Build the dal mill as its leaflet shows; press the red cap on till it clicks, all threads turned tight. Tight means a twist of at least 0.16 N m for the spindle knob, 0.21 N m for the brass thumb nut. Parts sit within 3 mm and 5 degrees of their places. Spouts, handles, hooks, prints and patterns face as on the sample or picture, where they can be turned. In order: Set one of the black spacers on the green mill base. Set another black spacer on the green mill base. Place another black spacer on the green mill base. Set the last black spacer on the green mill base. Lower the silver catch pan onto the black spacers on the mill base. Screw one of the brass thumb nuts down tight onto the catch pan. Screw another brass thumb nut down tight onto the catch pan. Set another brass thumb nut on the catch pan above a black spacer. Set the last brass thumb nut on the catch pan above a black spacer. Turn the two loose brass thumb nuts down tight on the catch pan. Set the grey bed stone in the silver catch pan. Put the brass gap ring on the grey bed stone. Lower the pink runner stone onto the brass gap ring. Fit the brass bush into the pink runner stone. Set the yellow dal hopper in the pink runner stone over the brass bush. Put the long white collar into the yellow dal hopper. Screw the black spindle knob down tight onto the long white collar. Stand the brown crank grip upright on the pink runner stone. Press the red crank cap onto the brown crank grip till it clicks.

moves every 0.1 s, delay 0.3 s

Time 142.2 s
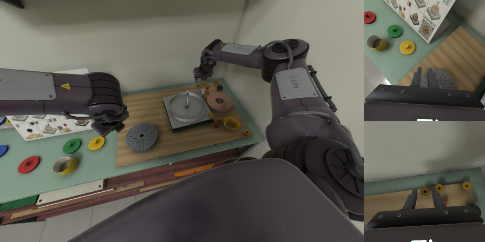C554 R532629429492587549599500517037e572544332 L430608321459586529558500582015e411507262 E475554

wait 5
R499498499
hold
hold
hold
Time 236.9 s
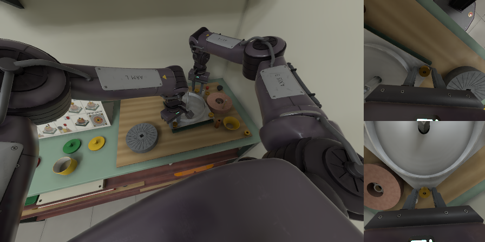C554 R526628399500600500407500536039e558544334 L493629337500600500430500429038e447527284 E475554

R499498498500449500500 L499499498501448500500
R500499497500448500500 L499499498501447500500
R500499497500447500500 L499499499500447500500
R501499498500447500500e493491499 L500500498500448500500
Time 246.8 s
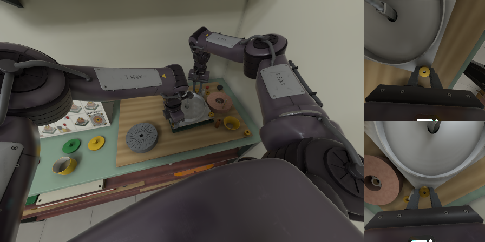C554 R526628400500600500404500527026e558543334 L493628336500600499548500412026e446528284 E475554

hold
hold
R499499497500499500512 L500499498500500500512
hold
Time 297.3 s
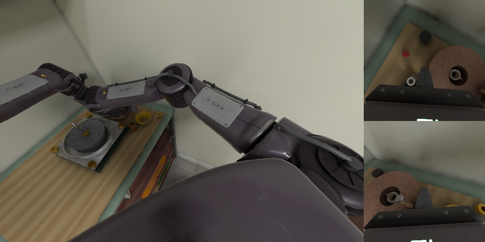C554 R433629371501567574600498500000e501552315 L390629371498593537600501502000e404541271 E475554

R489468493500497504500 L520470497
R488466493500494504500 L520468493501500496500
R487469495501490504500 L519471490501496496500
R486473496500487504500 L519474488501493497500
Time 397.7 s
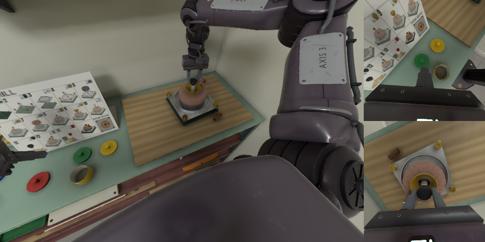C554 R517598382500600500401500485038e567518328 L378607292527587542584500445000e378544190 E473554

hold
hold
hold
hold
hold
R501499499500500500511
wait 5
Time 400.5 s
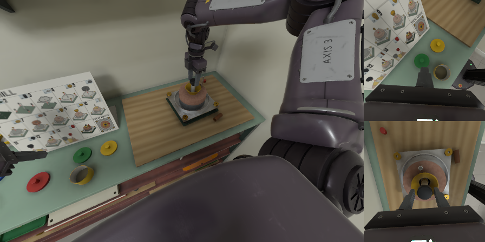C554 R517598382500600500557500418049e565511325 L378607292527587542584500445000e378544189 E473554

R501499499500447500500e498502502
R501499499500447501500
R501500499500446501500e498502501
R501500499500447500480e497503502
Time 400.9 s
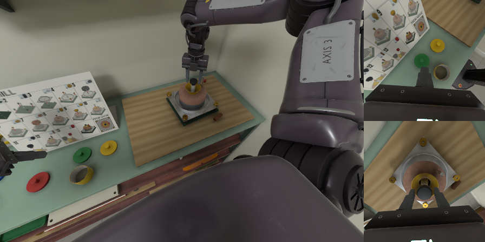C554 R517598382500600500599500486049e565511325 L378607292527587542584500445000e378544189 E473554

R501500499500457500500
R501499500500473500500
R501499499500487500500
hold
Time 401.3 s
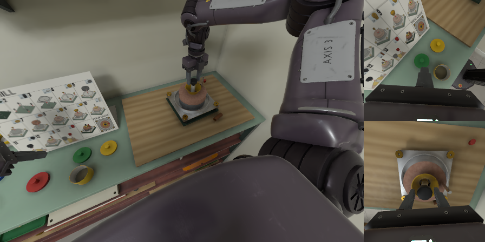C554 R517597382500600500578500563049e565512325 L378607292527587542584500445000e378544189 E473554

hold
hold
hold
hold
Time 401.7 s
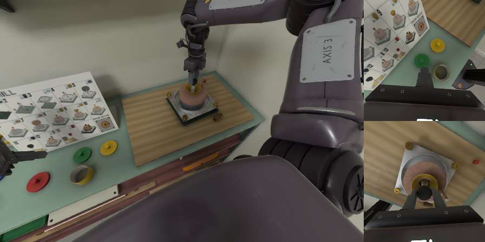C554 R517598382500600500559500580038e565511325 L378607292527587542584500445000e378544189 E473554

hold
hold
R501500498
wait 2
R501500498500506500500
R501500498500514500500
R501500498500531500500
R501500498500544500500
R501500498500538500500
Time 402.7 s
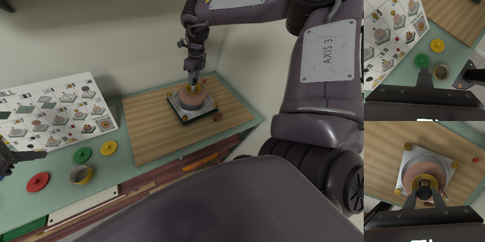C554 R517598382500600500567500574038e565511325 L378607291527587542584500445000e378544189 E473554

R501499498500489500500
hold
hold
hold
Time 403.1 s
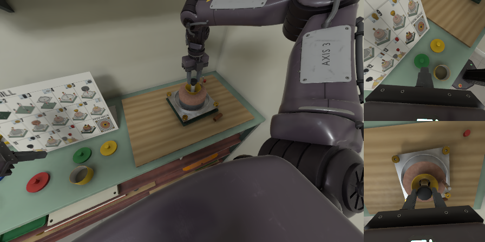C554 R517598382500600500585500553038e566514326 L378607291527587542584500445000e378544189 E473554

hold
R501499499500505500500
R501499499500512500500
R500499499500522500500
R500499499500528500500
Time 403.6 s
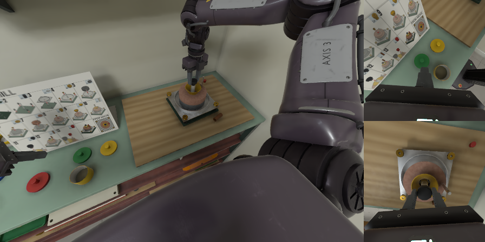C554 R517598382500600500582500557038e566513326 L378607291527587542584500445000e378544189 E473554

R500499499500525500500
R501499498500518500500e497501501
R501499498500510500500
R500499498500505500500
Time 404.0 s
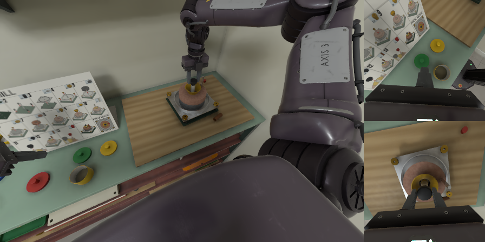C554 R517598382500600500596500529039e566515326 L378607291527587542584500445000e378544189 E473554

hold
hold
R501499499500500500500
hold
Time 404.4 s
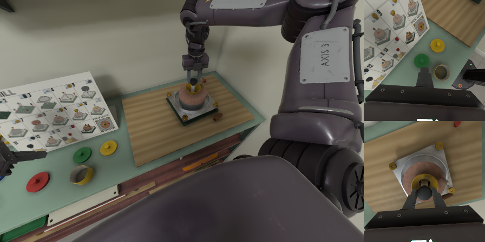C554 R517597382501600500598499519038e566515326 L378607291527587542584500445000e378544189 E473554

hold
hold
R501499499500500500513
hold
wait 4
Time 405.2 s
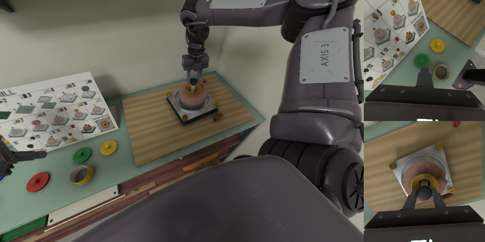C554 R517597382501600500598499519038e566515327 L378607292527587542584500445000e378544189 E473554

R501500499
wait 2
R501494499500501500500
R501488498500500501500
R501485497497492500500
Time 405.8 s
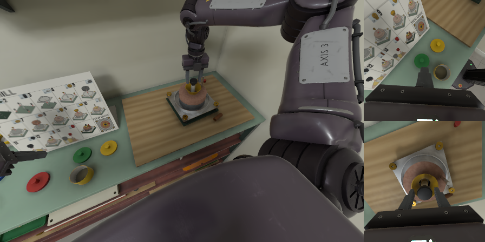C554 R517597382501600500598499519051e566515327 L378607292527587542584500445000e378544189 E473554

R504487495495483499491
R507491492493476498500
R512497488492472496500e480489496
R517504484493471495500e485487494
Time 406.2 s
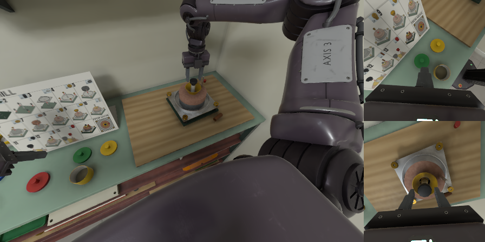C554 R517593382501600497596500527051e564512326 L378607292527587542584500445000e378544189 E473554

R522510480493471495500e496493496
R526517477494471494500e504501500
R528521477495471493500e508505502
R527521478495471492500e508505502
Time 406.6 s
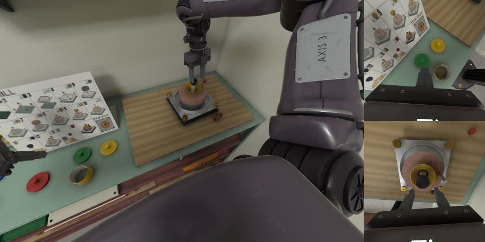C554 R522592377509599489580500560043e560508324 L378607291527587542584500445000e378544189 E473554

R525520480496471492500e507505502
R524520481497470492500e508505502
R524519481498470491500e509506502
R524521481499471491500e511508502
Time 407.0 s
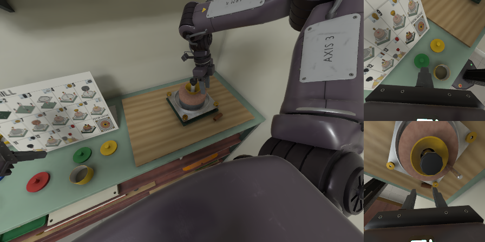C554 R534602366527596489540499591042e565509324 L378607292527587542584500445000e378544189 E473554

R523523482500471491500e512510502
R521524484501471491500e510513504
R518524488502471492500e509515505
R513524492503471492500e505517507
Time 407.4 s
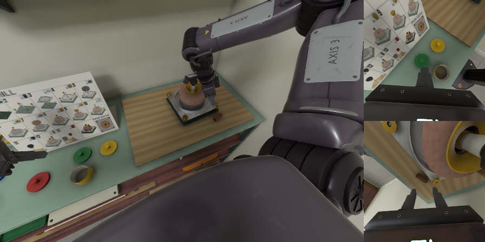C554 R543610359541591500501500600042e570512324 L378607292527587542584500445000e378544189 E473554

R509524495504472492500e502519509
R505522498504475494500e501519508
R503518500504480496500e501515506
R502512501503486497500e500512505
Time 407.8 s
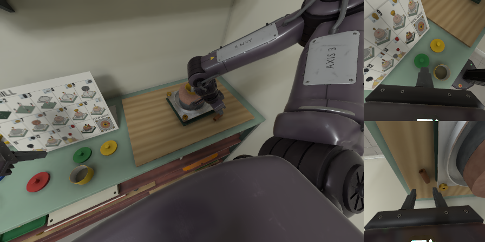C554 R551621354547585523456500590042e574518326 L378607292527587542584500445000e378544190 E473554

R501507500502492498500e499509504
R500503500
R500500500500499500500
hold
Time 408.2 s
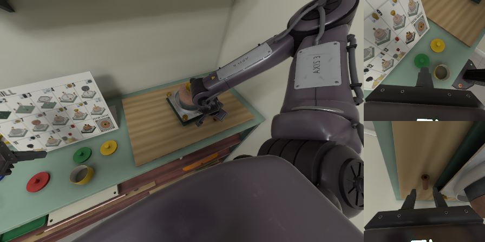C554 R552630353543579543430500571042e575526329 L378607292527587542584500445000e378544190 E473554

hold
hold
hold
hold
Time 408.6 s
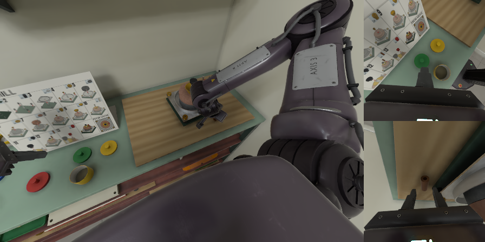C554 R552630354543579544428500570042e575526329 L378607292527587542584500445000e378544190 E473554

R501500499
R501501499
R501504500
R501508501
R501514501
R501517502
R501515501
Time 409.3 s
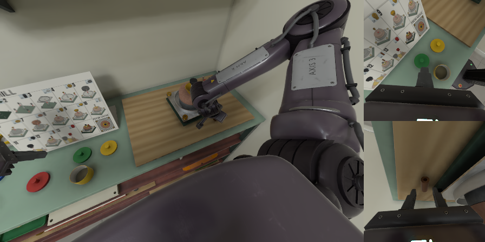C554 R552632354543579544428500570042e574527330 L378607292527587542584500445000e378544190 E473554

R500510501
R500505500
R501501499
hold
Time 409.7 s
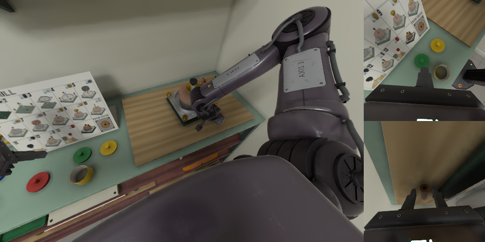C554 R552638355543579544428500570042e572530331 L378607292527587542584500445000e378543190 E473554

R501499499501500500460
R501499500501500500460
R501500500500500500460
R501500500500500500461
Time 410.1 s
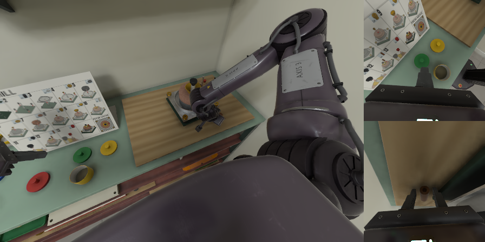C554 R552639355543579544428500570042e571531332 L378607292527587542584500445000e378544190 E473554

hold
hold
hold
hold
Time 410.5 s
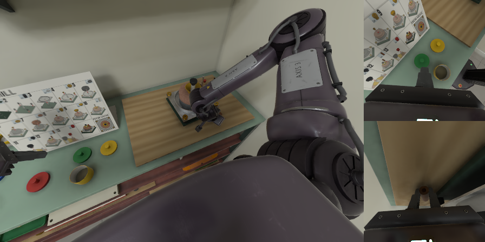C554 R552639355543579544428500570021e571531332 L378607292527587542584500445000e378544190 E473554

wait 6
R503494500
R505488500499501501500
R508486501496505505500
R511488502492509509500
R513490503491511510500
R514491504491511511500
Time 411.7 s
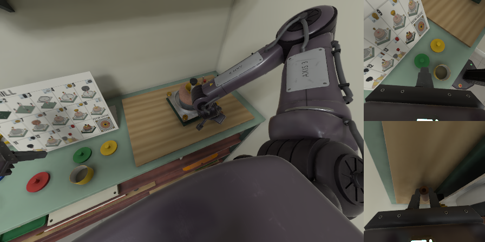C554 R553636355542580542429500571021e574529330 L378607292527587542584500445000e378543190 E473554

R512491505491511511500
R510491505492511512500e529517482
R509491505493511512500e528521482
R508491504493511512500e519517486
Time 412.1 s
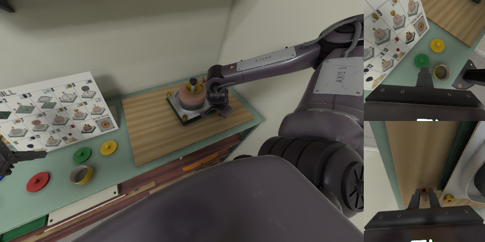C554 R558631357532592522444500583021e595531319 L378607292527587542584500445000e378544190 E473554

R506488506494511512500e513512489
R505486508495511513500e510508490
R504484511495511513500e507501492
R504481513495511513500e503498496
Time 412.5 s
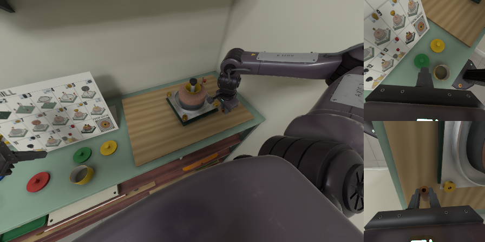C554 R561627359519598509457500590021e604537313 L378607292527587542584500445000e377543190 E473554

R502477515496511513500e501496498
R500476516497511513500e499495500
R498475518497511514500e498493501
R496473519498511514500
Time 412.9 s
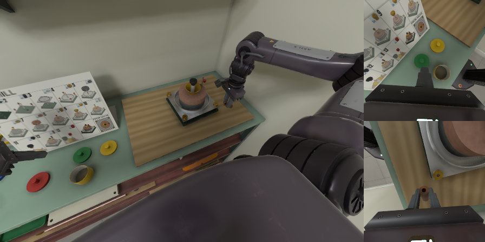C554 R563620365499600500473500596021e608540308 L378607292527587542584500445000e378544190 E473554

R494473518499511514500
R493474515499511514500
R492475513499511514500
R490476511500511514500
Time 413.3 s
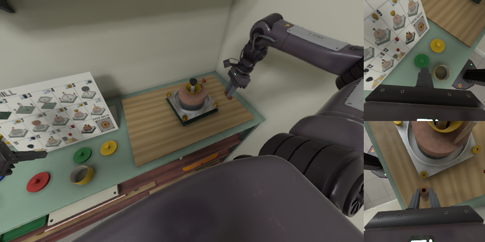C554 R561607374474597498492500600021e608538308 L378607292527587542584500445000e378544190 E473554

R487476509501511514500
R485476508502511514500
R482476504502511514500
R479477502502511514500
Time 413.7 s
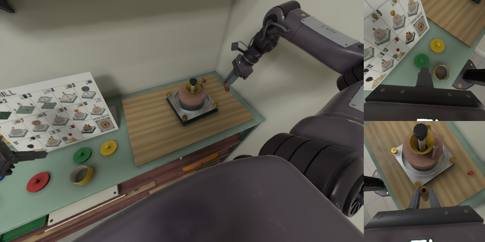C554 R556596380454589504510500600021e610540306 L378607292527587542584500445000e377544189 E473554

R475478502503511514500
R473481505504511514500
R473487508505511513500
R474494510505510512500
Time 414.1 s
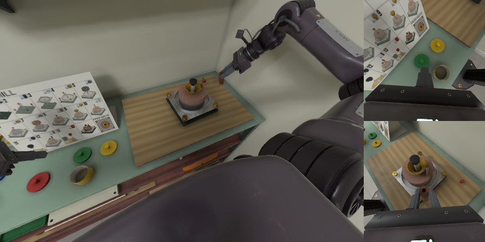C554 R549587382440578515524500597021e613545303 L378607292527587542584500445000e377544190 E473554

R480498509504507509500
R488500506502505506500
R495501503
hold
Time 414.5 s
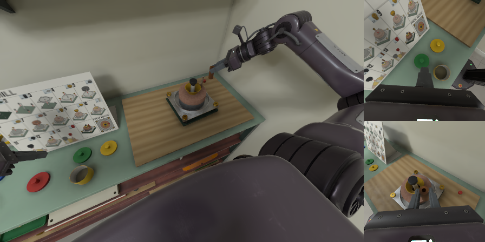C554 R537583386430565530539500592021e616552298 L378607292527587542584500445000e377543190 E473554

R501499499501500500500
hold
hold
hold
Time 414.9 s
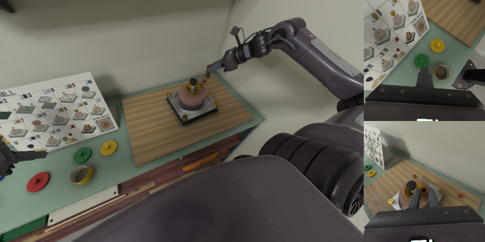C554 R535583388428562533542500591021e616553297 L378607292527587542584500445000e377543190 E473554

hold
hold
hold
hold
R500499498
hold
R500499498
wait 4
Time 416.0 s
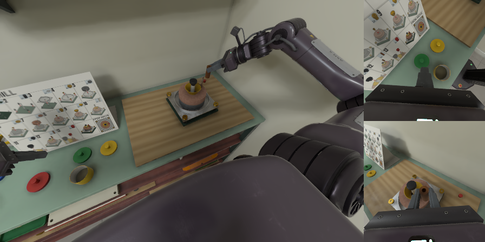C554 R535583388429561533542500591021e616553297 L378607292527587542584500445000e377543190 E473554

hold
R496499501
R491499503
R489500503
R490500503
R494499501
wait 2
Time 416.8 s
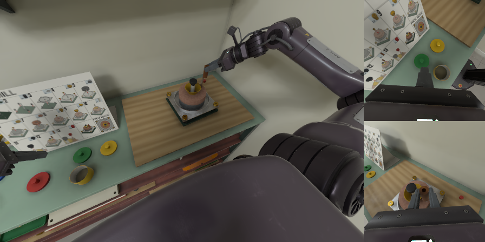C554 R531583389429562533542500591021e615550299 L378607292527587542584500445000e377543190 E473554

hold
hold
hold
hold
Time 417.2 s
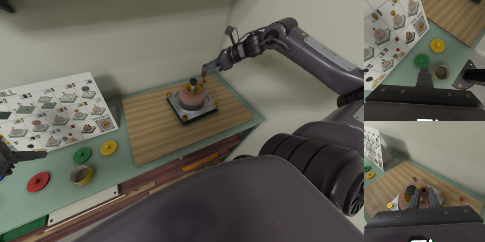C554 R530583390429561533542500591021e615550300 L378607292527587542584500445000e378544190 E473554

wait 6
R500499500
R500500500
R501501499
R501502499
R500502499
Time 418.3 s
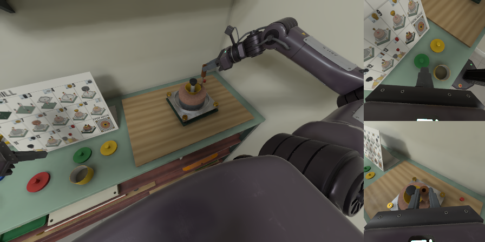C554 R530583390428561533542500591021e615550300 L378607292527587542584500445000e377544190 E473554

R500502499
R500502498
R501502498
R501501499
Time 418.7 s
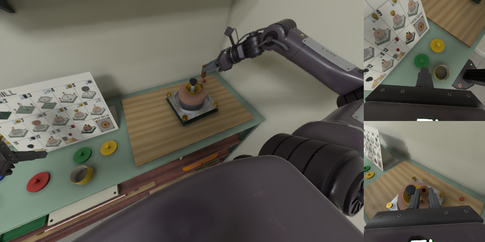C554 R530584390429561533542500591021e615550300 L378607292527587542584500445000e377544190 E473554

hold
hold
R500505499
R500513498
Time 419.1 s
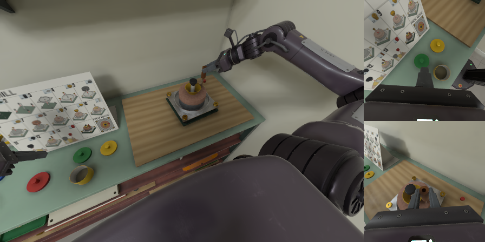C554 R530585390428561533542500591021e615550300 L378607292527587542584500445000e377544190 E473554

R501521498
R501526499
R500526499
R501521499
R501514499
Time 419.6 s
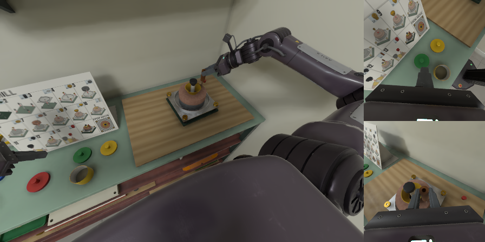C554 R530591390429562533542500591021e615551299 L378607292527587542584500445000e378544190 E473554

R500507499500500500513
R500503498
hold
hold
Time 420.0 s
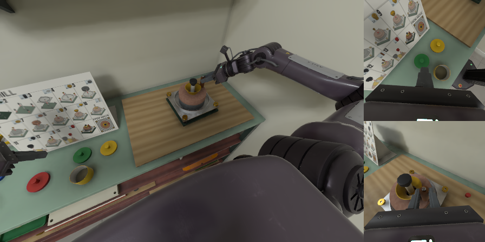C554 R530601390428561533542500591021e615551299 L378607292527587542584500445000e377544190 E473554

hold
hold
hold
hold
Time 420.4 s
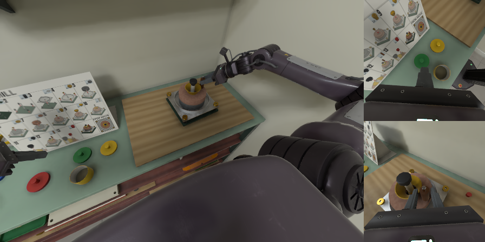C554 R530602390428562533542500591034e615551299 L378607292527587542584500445000e377544190 E473554

R500493499
R501486500500501500513
R502476503499504498500
R503469509498508497500
R506470523498511495500
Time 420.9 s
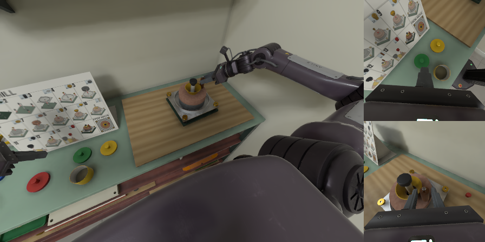C554 R530600390429561533542500591034e615551299 L378607292527587542584500445000e377544190 E473554

R510475537497512494500
R512483546496513495500
R512491549496513495500
R513500547496514494500
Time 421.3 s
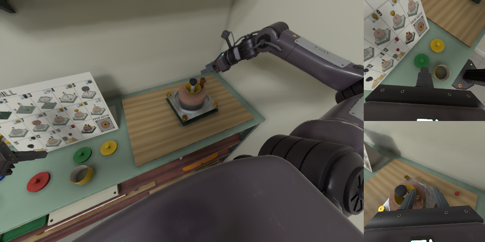C554 R532588399437567540554500584047e613547303 L378607292527587542584500445000e377544190 E473554

R512510543496515495500
R511524537496515495500
R510537530496514495500e469507525
R509545524496513496500e471515523
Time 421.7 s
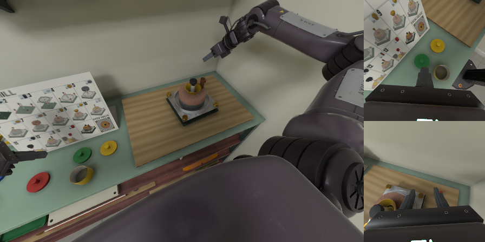C554 R538586422454575547572501569047e598533317 L378608292527587542584500445000e378544189 E473554

R508550518495513496500e472517520
R507550515495513497500
R507548514495512497500
R506543512496511497500
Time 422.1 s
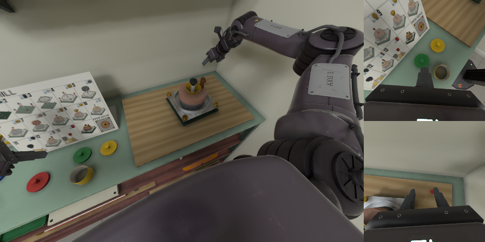C554 R542605434469581549585500553047e585538327 L378607292527587542584500445000e378544189 E473554

R505536510497510498500
R505526507497507498500
R503515503498504499500
R501505500
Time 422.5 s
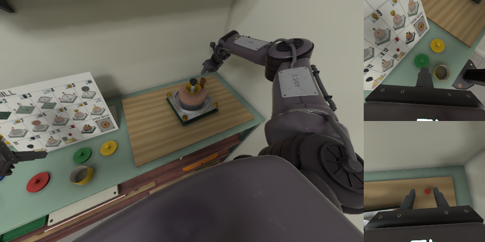C554 R544625440480586548593500538047e572546334 L378607291527587542584500445000e378544189 E473554

hold
hold
R501499498
hold
